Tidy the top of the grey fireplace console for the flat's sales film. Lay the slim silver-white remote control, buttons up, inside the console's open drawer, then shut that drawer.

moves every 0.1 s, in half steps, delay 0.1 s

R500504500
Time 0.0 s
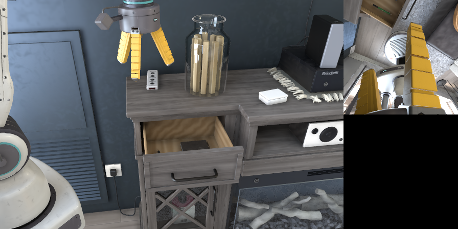C531 R482565412500600500580500440101e432499370

R502506514501502498500
R501512537504504497500
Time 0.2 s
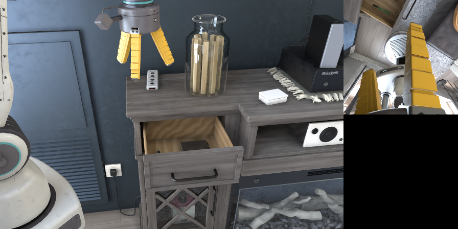C531 R482565412500600500580500439101e432499370

R502520566505504496500
R501526590507506495500
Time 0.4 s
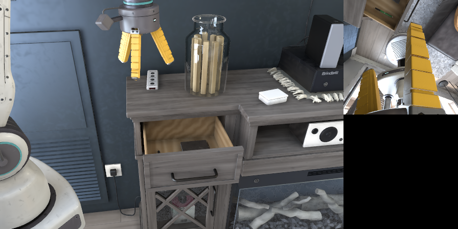C531 R482567420502600502578500438101e433500373

R501530604510508494500
R502530606510510494500
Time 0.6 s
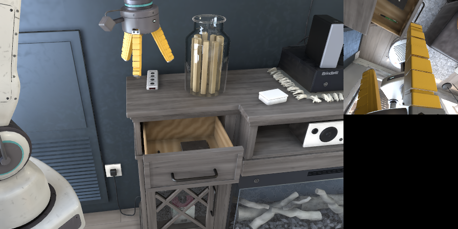C531 R482569428504600504577500436101e435501376

R501530608512510495500
R500530610513510493500
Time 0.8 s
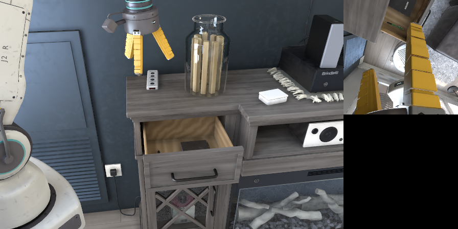C531 R482572439506600507574500433101e437503382

R498530609513508496500
R499530607513508496500
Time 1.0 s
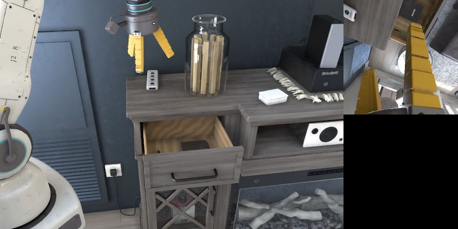C531 R482576454508599512572502430101e440508392

R499530607513508496500
R499532607513508497500
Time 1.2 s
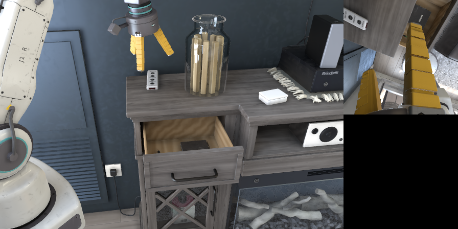C531 R482578463510598515570504429101e441510396

R499536607514508498500
R500538606514508498500
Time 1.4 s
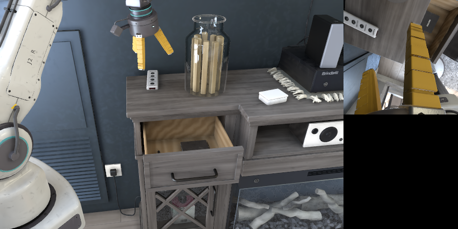C531 R482582475511598519568507427101e443515403

R499540603514508498500
R499542603514508498500
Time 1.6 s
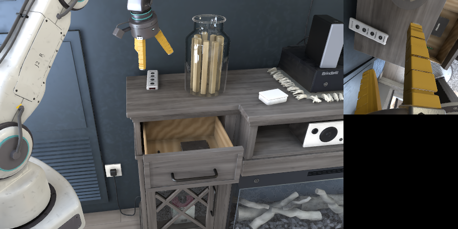C531 R482587489512596524565511425101e445525414

R499544598514506498500
R501544590513506497500
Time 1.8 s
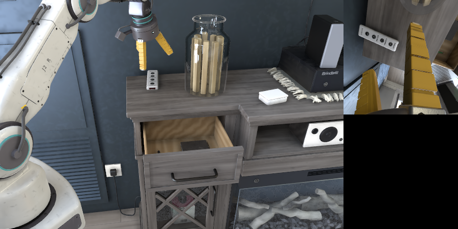C531 R482590497513595527564513424101e446529418

R501536568510504498500
R500524543507502499500
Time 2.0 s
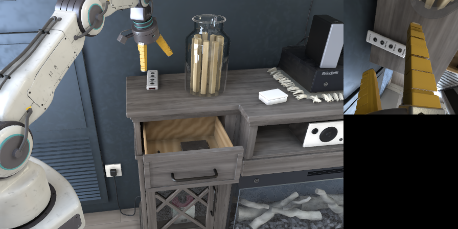C531 R481595506513594531562516423101e447539425

R501510521
R499504506
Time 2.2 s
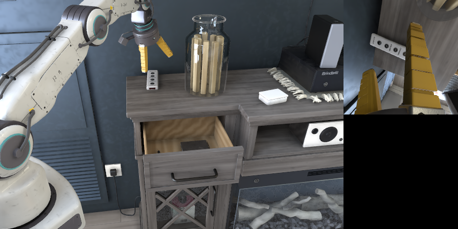C531 R482597510514594532562517423101e448546429

hold
hold
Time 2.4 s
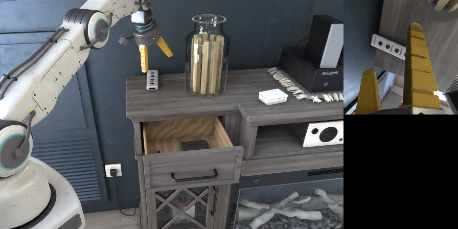C531 R481597511514594532562517423101e448548430

hold
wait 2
R502504492
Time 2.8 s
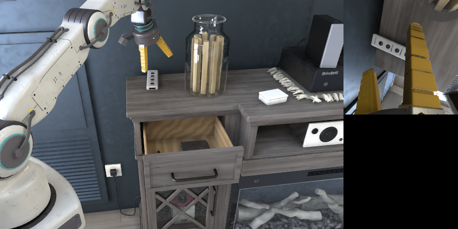C531 R481597511514594533562517424101e448548430

hold
hold
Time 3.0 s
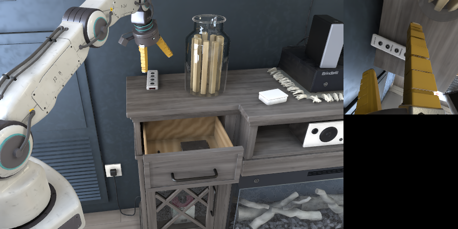C531 R482597510514594533562517423101e448546429

hold
R501506498503500499460
R502510496505500498460
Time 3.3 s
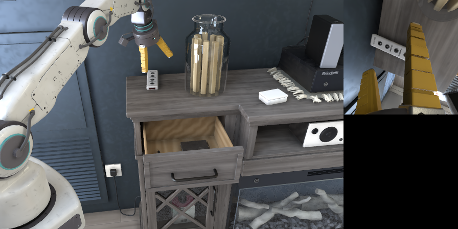C531 R482597510514594533562517423101e448546429

R500514496505502498460
R500516496
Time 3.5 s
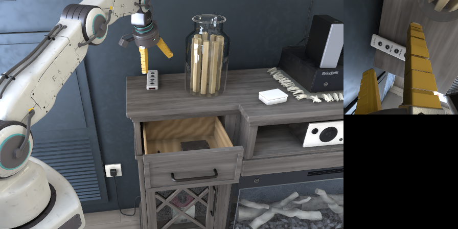C531 R482598511515593534562518424101e447544428

R502518496504500497500
R502518496505500498460
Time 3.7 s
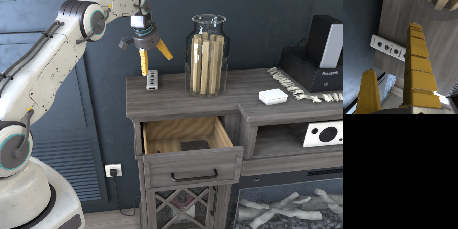C531 R482599510515592535562519424098e447542427

R500516496505500498460
R500516496505500498460
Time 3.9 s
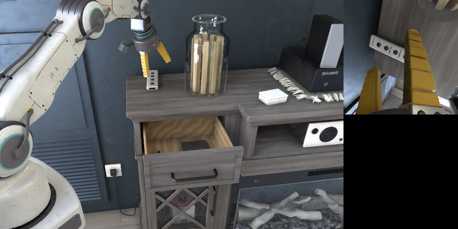C531 R482602510516591537562520424080e446540426

R502516496505500498460
R502516496505500498460
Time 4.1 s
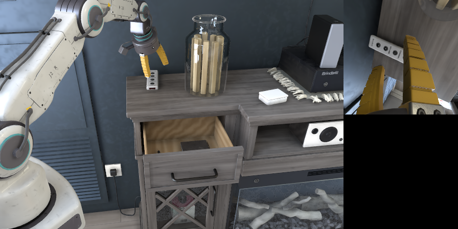C531 R482603510517591539562521424068e446539426

R502516496505500498460
R501516498505500498460
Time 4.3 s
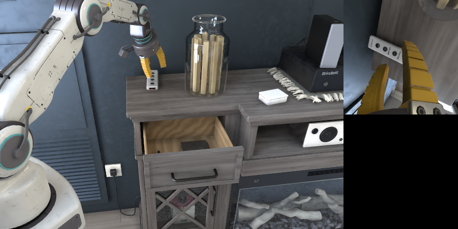C531 R482605510517590540562522425051e446538425

R501518498505500498460
R502518496505500498466
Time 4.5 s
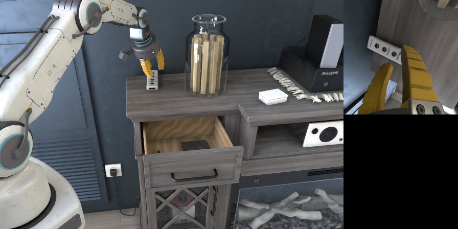C531 R482606510518589542562523425033e446537425

R502520496
R502522496503500499500
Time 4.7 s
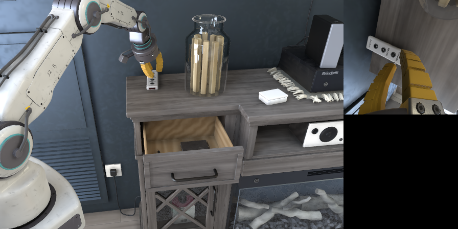C531 R482609510519588544562524426012e446537425

R501526498503500499500
R501526498503500499500
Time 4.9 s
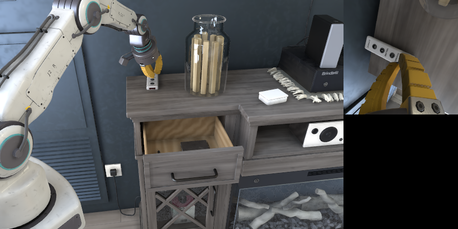C531 R482610510519588544562524426002e446537425

R501526498503500499500
R501526498
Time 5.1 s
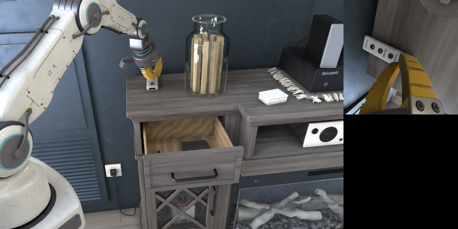C531 R482613510520587545562525426001e446538425

R499518497
hold
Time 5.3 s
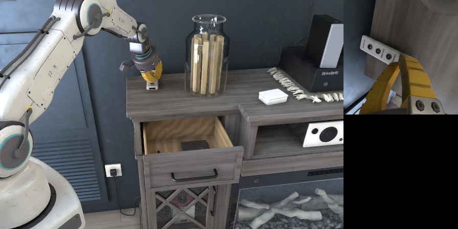C531 R482616510520587546563525426001e446539425

R501500498
hold
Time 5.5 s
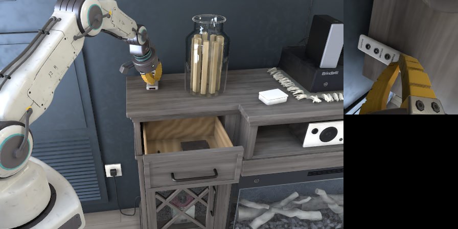C531 R482617510520587546563525426001e446539426

R501502498
R502510501
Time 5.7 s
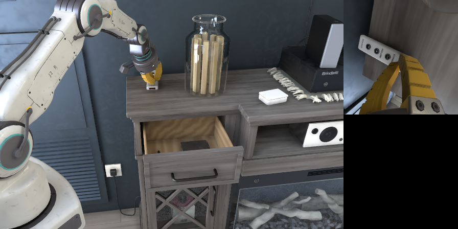C531 R482617510520587546563525426001e446539426

R502516501
R503514499
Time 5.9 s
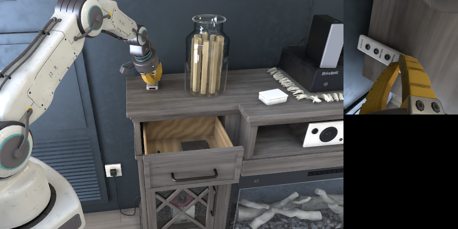C531 R482618510520587546563525426001e446540426

hold
hold
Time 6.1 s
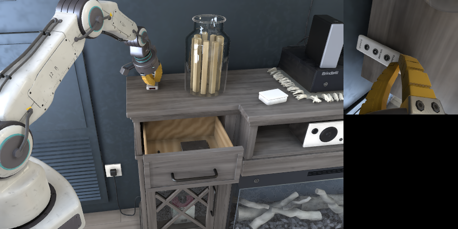C531 R482618510520586546563525426000e447540426

R497504487
R493504474
R489504461
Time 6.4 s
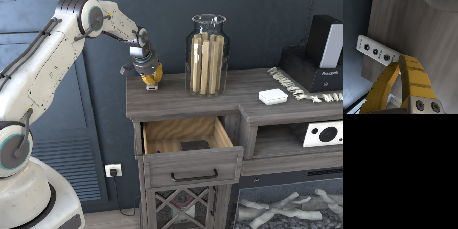C531 R482618510520587546563525426000e446539426

R484504447
R482504439
